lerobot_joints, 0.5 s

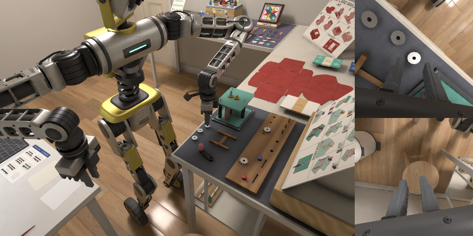R joints 95 92 -95 130 -90 90 8, 301 -358 194, 0 0 -100, -50 87 0, 20. L joints 81 51 -115 131 -116 71 121, 285 175 50, 0 0 -100, -57 82 0, 32. Torso joints 449. Base. Camera 763 -420 715, -57 50 -65, 71 70 -8
{"right_j1.pos": 94.9, "right_j2.pos": 91.6, "right_j3.pos": -94.7, "right_j4.pos": 129.7, "right_j5.pos": -89.9, "right_j6.pos": 90.1, "right_j7.pos": 8.3, "right_grip.pos": 18, "left_j1.pos": 81.5, "left_j2.pos": 50.6, "left_j3.pos": -115.3, "left_j4.pos": 131.0, "left_j5.pos": -116.4, "left_j6.pos": 70.6, "left_j7.pos": 121.1, "left_grip.pos": 29, "t1.pos": 448.6, "forward.pos": 0.0, "left.pos": 0.0, "turn_left.pos": 0.0}

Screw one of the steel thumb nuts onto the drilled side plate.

{"right_j1.pos": 94.9, "right_j2.pos": 91.6, "right_j3.pos": -94.7, "right_j4.pos": 129.7, "right_j5.pos": -89.9, "right_j6.pos": 90.1, "right_j7.pos": 8.3, "right_grip.pos": 18, "left_j1.pos": 76.4, "left_j2.pos": 49.3, "left_j3.pos": -116.7, "left_j4.pos": 127.1, "left_j5.pos": -121.7, "left_j6.pos": 67.3, "left_j7.pos": 121.2, "left_grip.pos": 37, "t1.pos": 448.7, "forward.pos": 0.0, "left.pos": -0.1, "turn_left.pos": 0.0}
